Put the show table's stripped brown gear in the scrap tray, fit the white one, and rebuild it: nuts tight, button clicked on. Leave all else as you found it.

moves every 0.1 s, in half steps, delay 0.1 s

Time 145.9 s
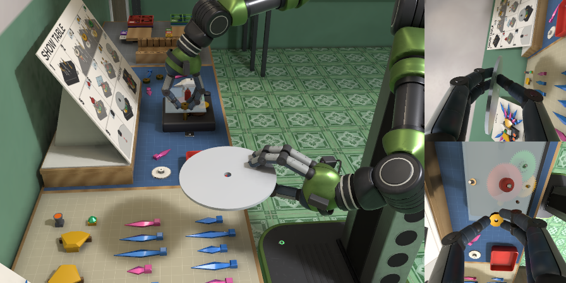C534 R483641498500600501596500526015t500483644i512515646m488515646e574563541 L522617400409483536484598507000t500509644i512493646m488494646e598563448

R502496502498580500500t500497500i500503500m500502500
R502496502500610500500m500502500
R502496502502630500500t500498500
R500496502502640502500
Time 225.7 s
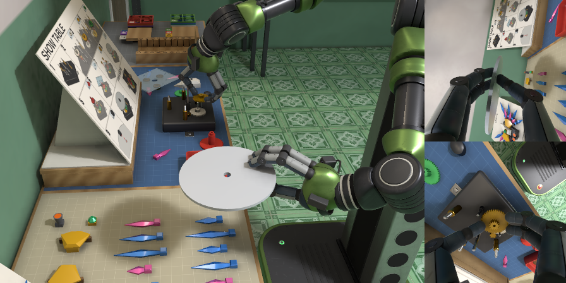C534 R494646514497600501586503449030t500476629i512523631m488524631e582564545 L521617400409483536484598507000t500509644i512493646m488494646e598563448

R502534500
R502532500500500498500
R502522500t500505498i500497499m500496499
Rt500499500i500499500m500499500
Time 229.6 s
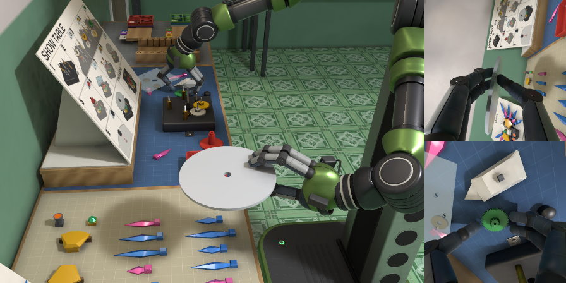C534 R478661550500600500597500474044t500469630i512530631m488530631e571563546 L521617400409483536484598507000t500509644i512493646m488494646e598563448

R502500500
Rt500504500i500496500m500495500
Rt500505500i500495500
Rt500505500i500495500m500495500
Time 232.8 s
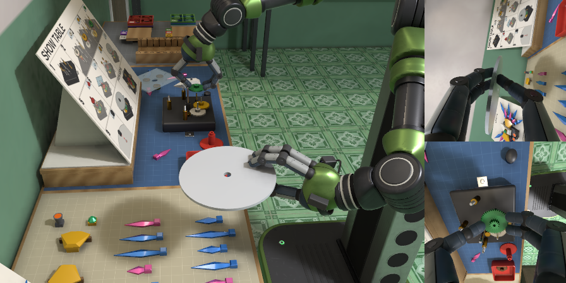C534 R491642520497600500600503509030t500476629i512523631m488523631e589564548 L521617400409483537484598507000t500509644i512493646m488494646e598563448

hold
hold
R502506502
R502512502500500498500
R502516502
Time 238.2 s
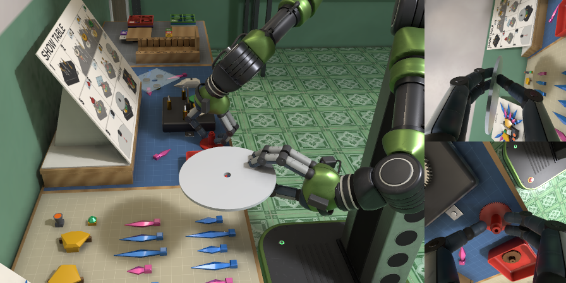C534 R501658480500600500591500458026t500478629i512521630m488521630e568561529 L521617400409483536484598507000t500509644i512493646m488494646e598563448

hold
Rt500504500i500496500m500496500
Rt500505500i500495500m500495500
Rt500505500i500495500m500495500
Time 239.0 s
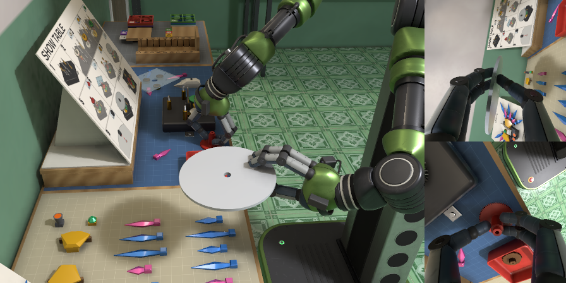C534 R501659480500600500591500458013t500485629i512515631m488515631e568561529 L521617400409483536484598507000t500509644i512493646m488494646e598563448

Rt500501499i500499499m500499499
Rt500504497i500497498m500498498
Rt500507495i500496497m500497497
Ri500495497m500496498
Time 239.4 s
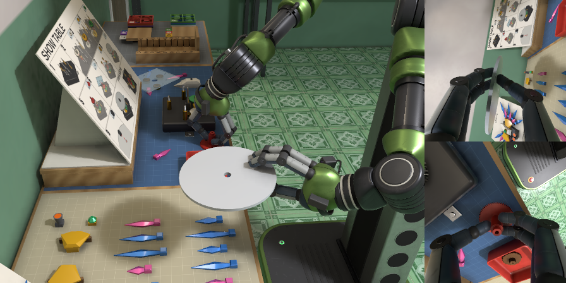C534 R501659480500600500591500458010t500486630i512513631m488513631e568561529 L521617400409483536484598507000t500509644i512493646m488494646e598563448

hold
Rt500506497
hold
hold
R502480502
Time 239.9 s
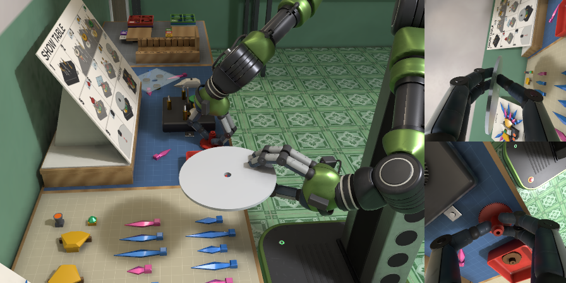C534 R501659480500600500591500458008t500487628i512513630m488513630e568561529 L521617400409483536484598507000t500509644i512493646m488494646e598563448

R502456502
R499424504
R498398508
R494382519498500498500
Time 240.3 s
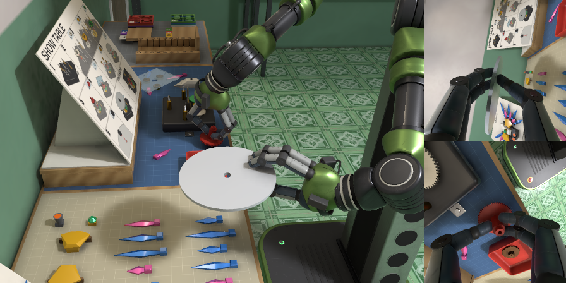C534 R501653480500600500591500458008t500488628i512514631m488513630e570562531 L521617400409483537484598507000t500509644i512493646m488494646e598563448

R486378534
R472404561t500504499i500494497m500495498
R457436589500500498500
R446468611
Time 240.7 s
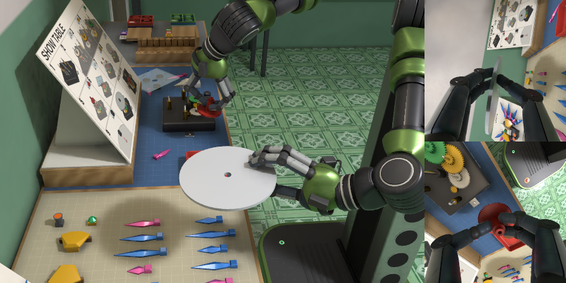C534 R499634484501600499591499458008t500488628i512514631m488513630e575563538 L522617400409483537484598507000t500509644i512493646m488494646e598563448

R442486618500500498500
R445496615
R452500602500500498500
R464508576
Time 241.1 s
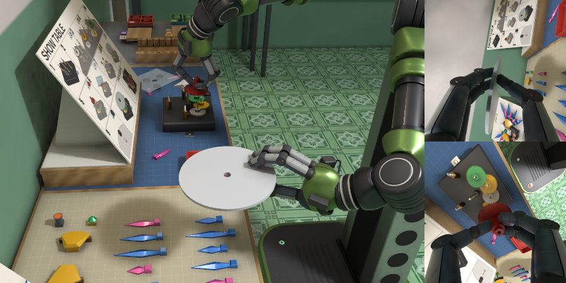C534 R489630503503600499591497458008t500488629i512513631m488513631e577564542 L521617400409483537484598507000t500509644i512493646m488494646e598563448

R479516548
R490514526500500500500
R497508512
hold
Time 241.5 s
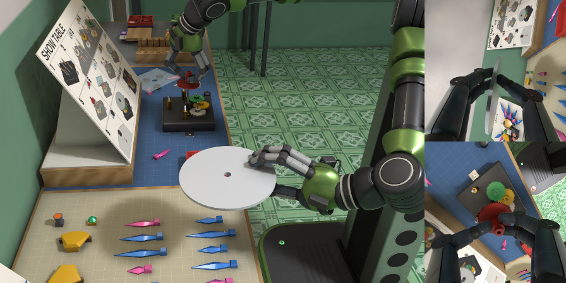C534 R485632513503600498591496458008t500488629i512513631m488513631e576564543 L521617400409483536484598507000t500509644i512493646m488494646e598563448

hold
hold
R500504500498500498500
R500508500497500495500
R500512502496502491500
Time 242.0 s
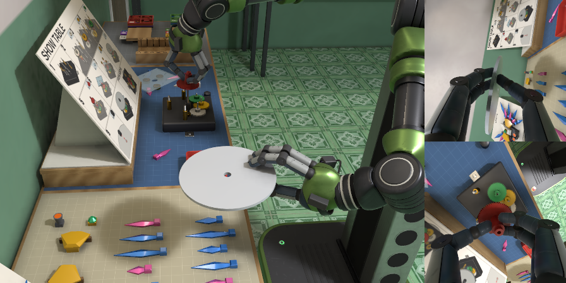C534 R484633513504600498591496458008t500488629i512513631m488513631e576564543 L521617400409483536484598507000t500509644i512493646m488494646e598563448

R500512502496502491500
R502508502497500493500
hold
hold
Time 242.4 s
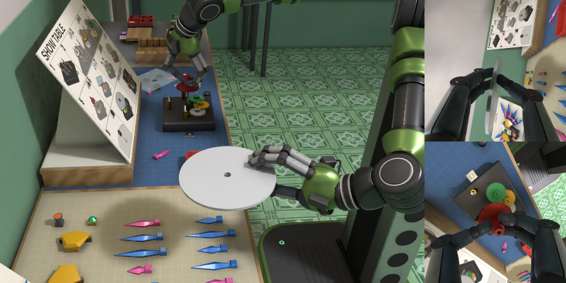C534 R484635513508600496590491458008t500488629i512513631m488513631e574563542 L521617400409483536484598507000t500509644i512493646m488494646e598563448

hold
R502512502
R502524502
R502534502
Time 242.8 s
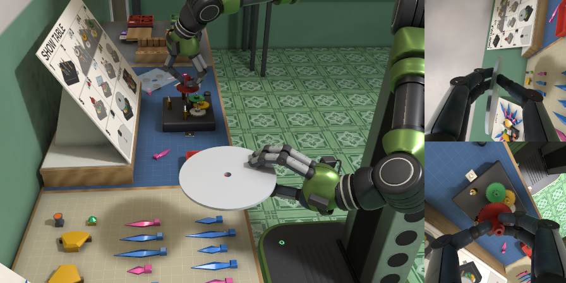C534 R484636513509600496590490458008t500488629i512513631m488513631e574563542 L522617400409483536484598507000t500509644i512493646m488494646e598563448

R502536500t500502500i500495497m500496498 Li500525485m500524485
R502538500
R502536500
R502530502
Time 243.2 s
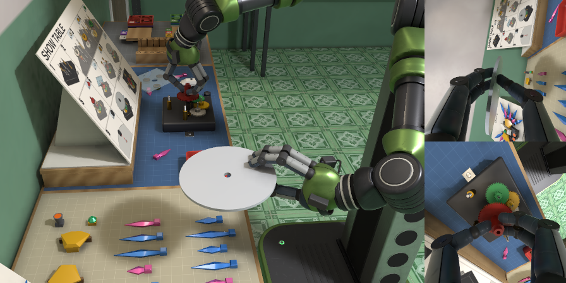C534 R484642513509600496590490458009t500487629i512513631m488513631e572563541 L521617400409483536484598507000t500509644i512493646m488494645e598563448

R502522502t500502499i500496498m500497498
R502514502t500501499i500499499m500499499
Rt500499500i500501500m500501500
Rt500498500i500502500m500502500
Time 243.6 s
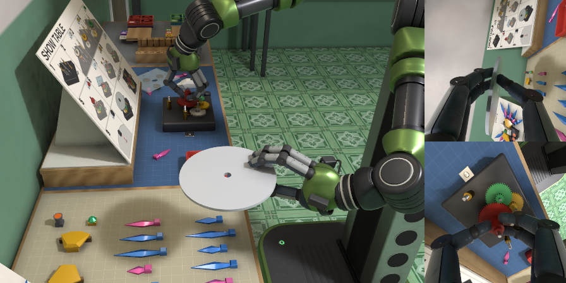C534 R484646513509600496590490458009t500487629i512514631m488513631e571563541 L521617400409483536484598507000t500509644i512493646m488494645e598563448

Rt500496500i500504500m500503500
Rt500495500i500505500m500505500
Rt500493500i500506500m500507500
Ri500504500
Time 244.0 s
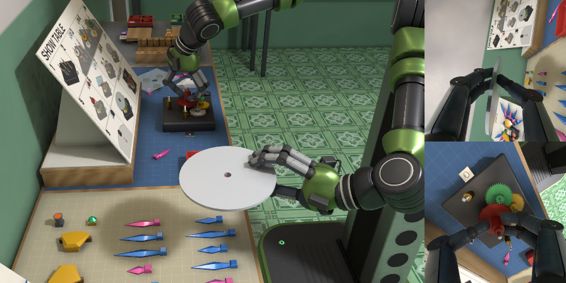C534 R484646514509600496590490458016t500483629i512517631m488516631e571563541 L521617400409483537484598507000t500509644i512493646m488494645e598563448

Rm500503500
hold
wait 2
R502480500
R502460500t500496500i500504500m500504500
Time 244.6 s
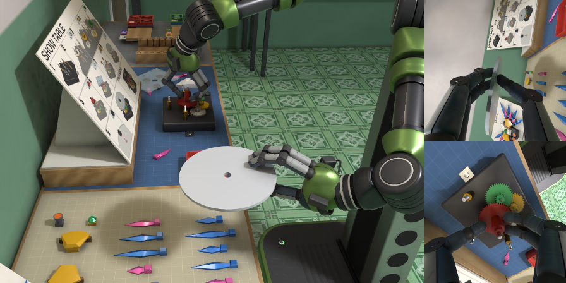C534 R484646514509600496590490458026t500478629i512521631m488521631e571563541 L521617400409483537484598507000t500509644i512493646m488494645e598563448

R499438504t500488502i500512502m500512502
R495430513500502500500t500484508i500516508m500516508
R477444546500506500500
R457468580502510502500
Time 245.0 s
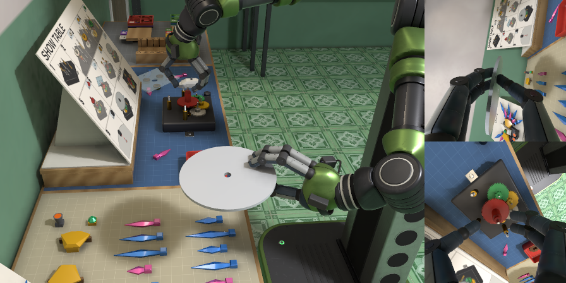C534 R483637515509600496590491458051t500465635i512534636m488534636e573563542 L521617400409483537484598507000t500509644i512493646m488494645e598563448

R441486606501512504500
R435496614503514505500i500501500m500501500
R434498618503514505500
R434500618505514505500
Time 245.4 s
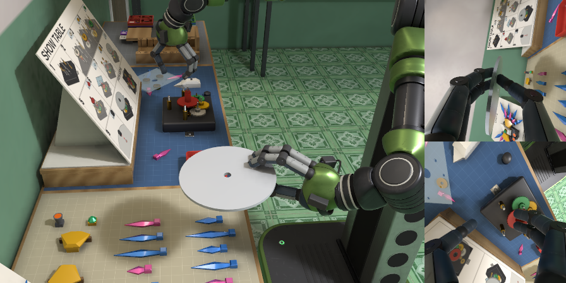C534 R474634531507600496587492452059t500461637i512538639m488538639e570563543 L521617400409483537484598507000t500509644i512493646m488494645e598563448

R434504618505514505500
R434510618505514505500
R435522614503514507500
R440536609503512505500
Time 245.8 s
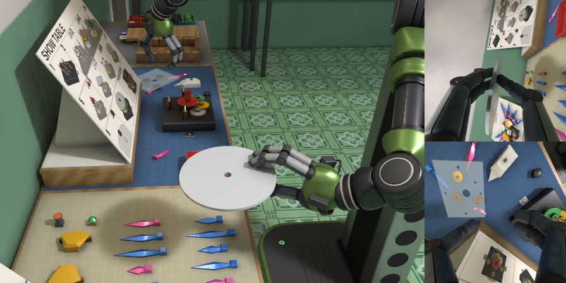C534 R462635551504600497583495445060t500461637i512538639m488538639e561561545 L521617400409483536484598507000t500509644i512493646m488494645e598563448

R450552591505512505500
R464564570505512505500
R480562541505512505500
R492552519503510505500
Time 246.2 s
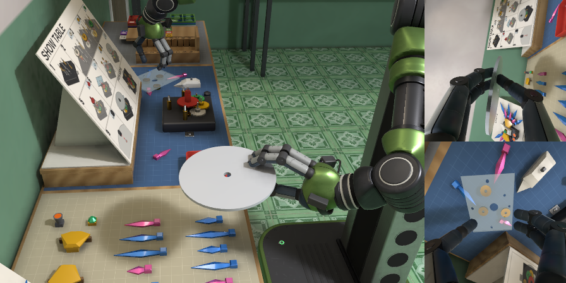C534 R454645566502600499579498439060t500461637i512538639m488538639e549557549 L521617400409483537484598507000t500509644i512493646m488494645e598563448

R499532506
hold
hold
hold
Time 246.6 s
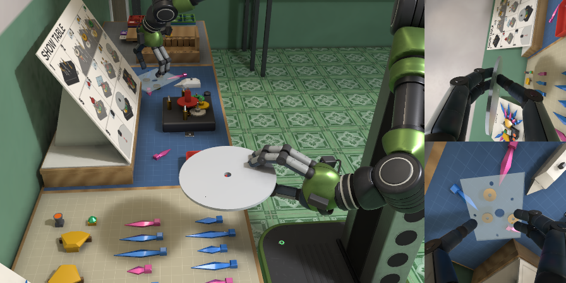C534 R453650567500600500577500436060t500461637i512538639m488538639e544555550 L521617400409483537484598507000t500509644i512493646m488494645e598563448

hold
hold
hold
hold
R502498498
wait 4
Rt500495503i500505503m500505503
Rt500483508i500516508m500516508
Rt500473508i500527508m500527508
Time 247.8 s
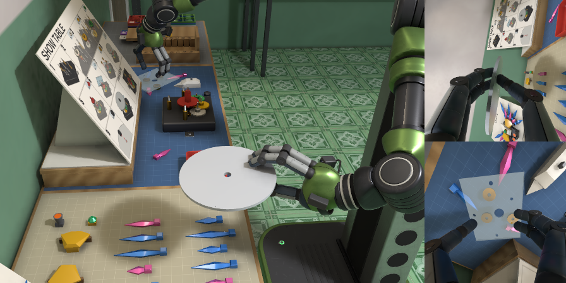C534 R453650567500600500577500436062t500460638i512539639m488539639e544555549 L521617400409483537484598507000t500509644i512493646m488494645e598563448

Rt500473505i500524505m500524505
Rt500483502i500519501m500519501
Rt500490499i500510499m500510499
hold
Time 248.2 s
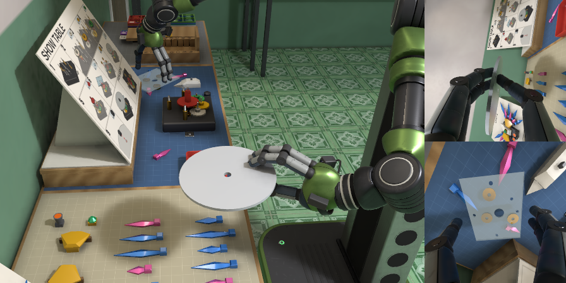C534 R453650567500600500577500436122t500430646i512569647m488569647e544555549 L521617400409483537484598507000t500509644i512493646m488494645e598563448

hold
R502510500t500504500i500496500m500496500
R502520500t500505500i500494500m500495500
R502526500t500505500m500495500
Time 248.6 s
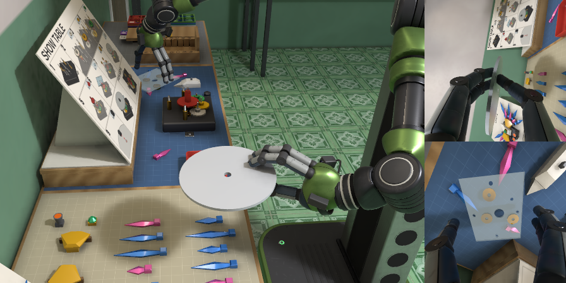C534 R453651567500600500577500436126t500428646i512571647m488571647e543555549 L521617400409483537484598507000t500509644i512493646m488494645e598563448

R502528500t500504501i500497501m500497501
R502524500t500514503i500490502m500489502
R502520500t500501500i500499500m500499500
R502510500t500497499i500502499
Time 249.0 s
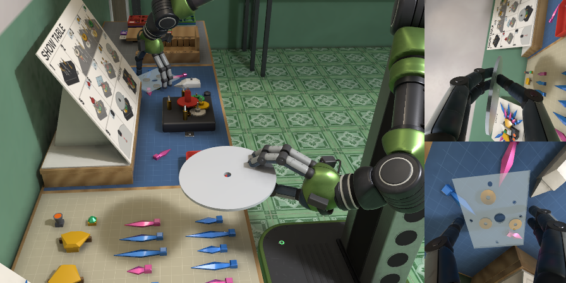C534 R453656567500600500577500436108t500438648i512563648m488563648e539553550 L521617400409483537484598507000t500509644i512493646m488494645e598563448

Rt500493498
Rt500497499
Rt500503500i500496500m500497500
Rt500504500i500495500m500496500
Rt500504500i500495500m500496500
Rt500504500i500496500m500496500
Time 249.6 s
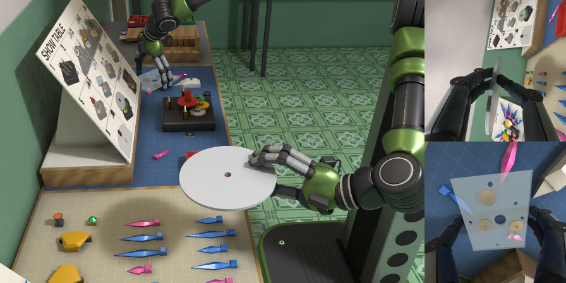C534 R453657567500600500577500436110t500435646i512562647m488563647e538552550 L521617400409483537484598507000t500509644i512493646m488494645e598563448

Rt500504500
Rt500506501i500495501m500496501
Rt500520502i500484502m500485502
Rt500534500i500473501m500474501
hold
Rt500530499
Rt500525500i500477501m500478501
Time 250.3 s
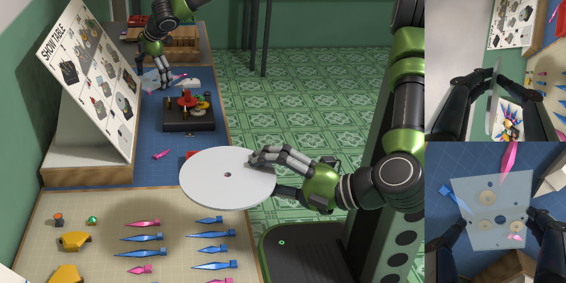C534 R453657567500600500577500436101t500441646i512559647m488559647e538552550 L521617400409483537484598507000t500509644i512493646m488494645e598563448

Rt500522501i500481501m500482501
Rt500518501i500484501m500485501
Rt500515502i500487501m500488501
Rt500512502i500488501m500489501
R502490500500498500500t500509502i500490501m500492501
R502474500i500491501
R505448497500492500500t500511501i500491501m500492501
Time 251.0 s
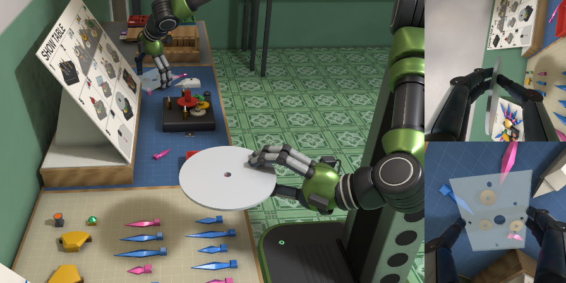C534 R453656567500600500577500436103t500439646i512559647m488559647e538552550 L521617400409483537484598507000t500509644i512493646m488494645e598563448

R512420491500482500500t500514501i500489501m500490501 Li500526485m500523487
R528402478500472500500t500516501i500487501m500488501
R548398462500466500500t500515502i500488501m500489501
R565410441500464500500t500512502i500489501m500490501
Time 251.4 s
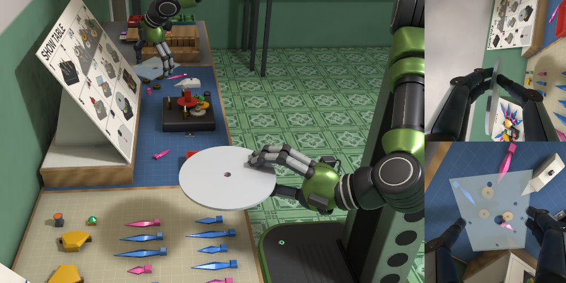C534 R455644565500600500583500445102t500440646i512559647m488559647e549557549 L521617400409483537484598507000t500509644i512493646m488494645e598563448

R575428423500464500500t500510502i500491501m500492501
R578450409500464500500t500509502i500492501m500493501
R578468399498464500500
R574482392498464500500t500512501i500491501m500492501
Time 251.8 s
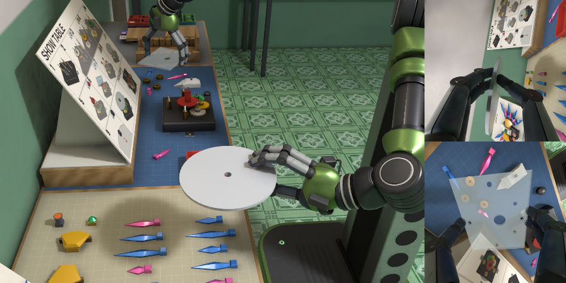C534 R467632552499600501593501463103t500439646i512559647m488559647e567562546 L522617400409483537484598507000t500509644i512493646m488494646e598563448

R567490386498464500500t500515501i500489501m500490501
R558496380500464498500t500516501i500488501m500489501
R551498376500466498500t500514501
R542502380498466500500t500511501i500490501m500491501
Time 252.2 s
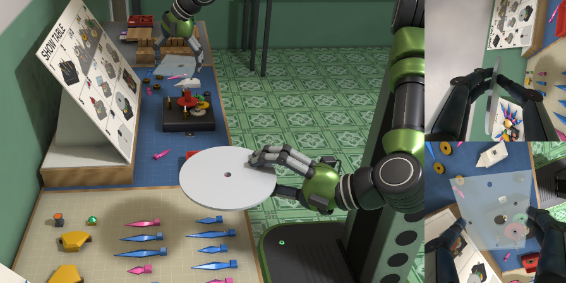C534 R478631533500600501599500483102t500440646i512559647m488560647e579564545 L521617400409483537484598507000t500509644i512493646m488494646e598563448

R531504390498466500500t500508501i500492501m500493501
R522512413498466500500t500507502i500494501m500495501
R513520443498472500500t500505502i500495501m500496501
R507522471498480500500
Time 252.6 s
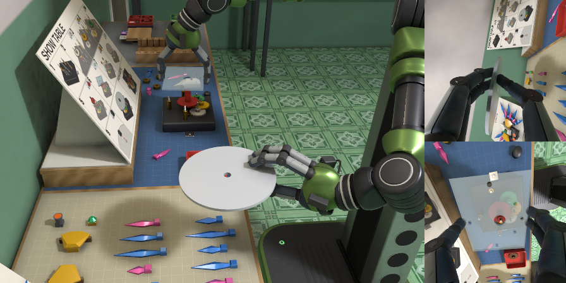C534 R482632516500600501600500502103t500439646i512559647m488560647e581564545 L521617400409483536484598507000t500509644i512493646m488494646e598563448

Rt500508501i500493501m500494501
Rt500514501i500488501m500489501
Rt500522501i500482501m500483501
R502500500
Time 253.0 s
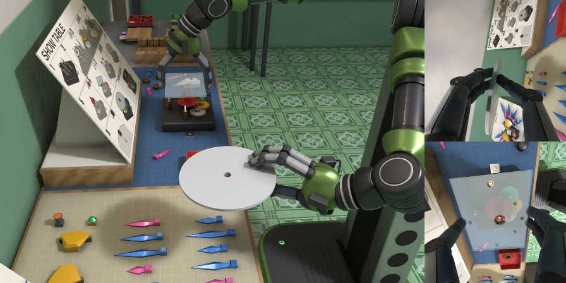C534 R483634513500600500600500509102t500440646i512559647m488559647e580564545 L521617400409483537484598507000t500509644i512493646m488494646e598563448

Rt500518501i500485501m500486501
R502502500t500512501i500489501m500490501
R502512500t500510501i500491501m500492501
R502524502t500508501i500493501m500494501
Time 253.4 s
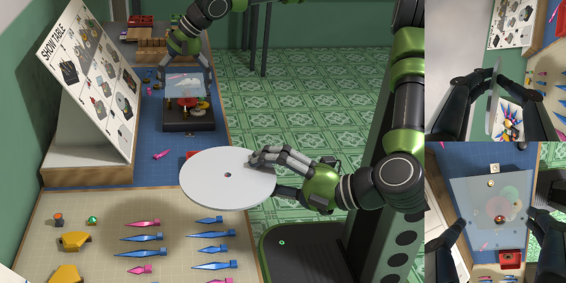C534 R483635513500600500600500509102t500440646i512559646m488559647e580564545 L521617400409483536484598507000t500509644i512493646m488494646e598563448

R502534502t500506501i500494501m500495501
R502536502t500505501i500495501m500496501
R502530500i500496501m500496501
R502520500i500495501
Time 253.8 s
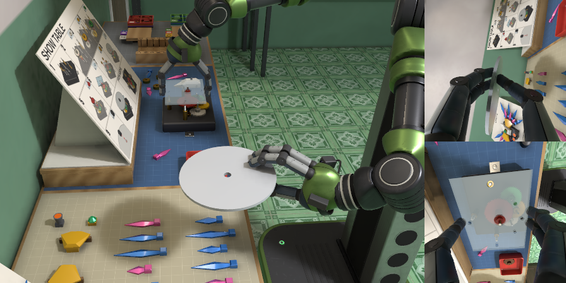C534 R483640513500600500600500509104t500439645i512560647m488560647e579564544 L521617400409483536484598507000t500509644i512493646m488494646e598563448

R502512500t500508502i500493501m500494501
R502510500t500510502i500491501m500492501
Rt500511502i500490501m500491501
Rt500514501i500488501m500489501
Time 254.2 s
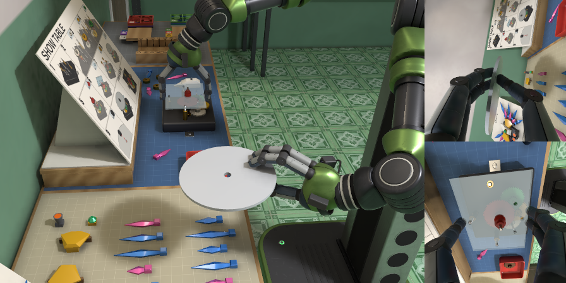C534 R483643513500600500600500509103t500439646i512559647m488560647e578564544 L521617400409483536484598507000t500509644i512493646m488494646e598563448

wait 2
Rt500512501i500490501m500491501
Rt500509502i500492501m500493501
R502502500t500506502i500494501m500495501
R502506500t500505501i500495501m500496501
R502512500t500507501i500494501m500495501
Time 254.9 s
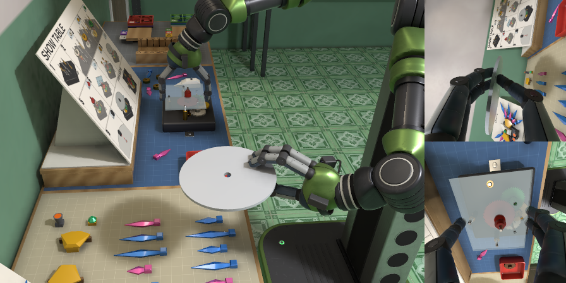C534 R483643513500600500600500509103t500439646i512559646m488560647e578564544 L521617400409483536484598507000t500509644i512493646m488494646e598563448

R502514500t500513501i500490501m500491501
R502512502t500506501i500495501m500495501
Rt500499500i500499500m500499500
Rt500497500i500501500m500502500
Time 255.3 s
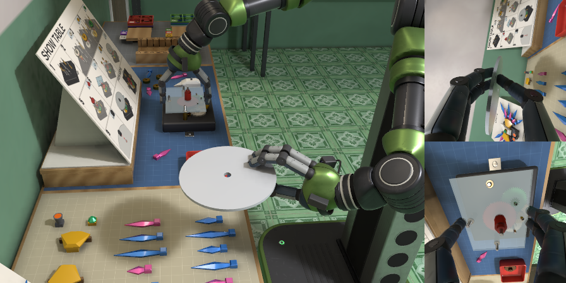C534 R483646513500600500600500509103t500439646i512560647m488560647e577564544 L521617400409483536484598507000t500509644i512493646m488494646e598563448

Rt500497500i500503500m500503500
Rt500496500i500504500m500504500
R502500500i500504500
Ri500504500m500503500
hold
Ri500501500
hold
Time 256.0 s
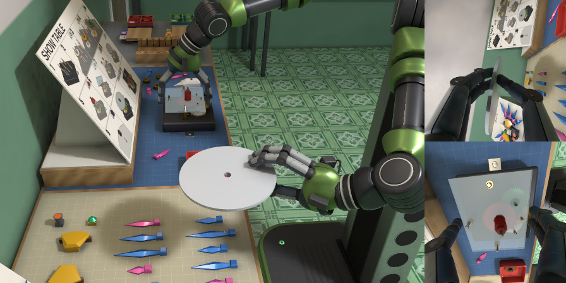C534 R483646513500600500600500509115t500433645i512566646m488565647e577564544 L521617400409483536484598507000t500509644i512493646m488494646e598563448

hold
R502478500
R502458502t500504500i500495500m500496500
R501438504500506500500t500512500i500487500m500488500
R498432508500510500500t500512500i500488500
R491438521500514500500t500512500i500488500m500489500
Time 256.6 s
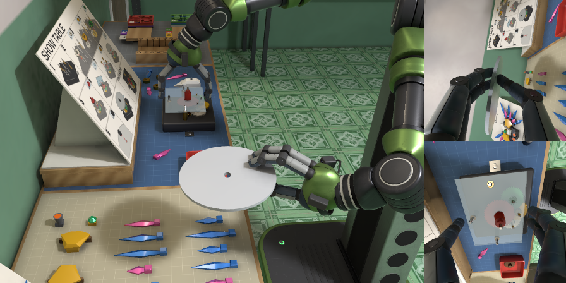C534 R483641513500600500600500508106t500438646i512561647m488561647e579564544 L521617400409483537484598507000t500509644i512493646m488494646e598563448

R482450535500516500500t500512500i500488500m500489500
R474470550500518500500t500512500i500487500m500488500
R467484556500520500500t500512500i500488500m500489500
R465494562500520500500t500512500i500488500m500488500
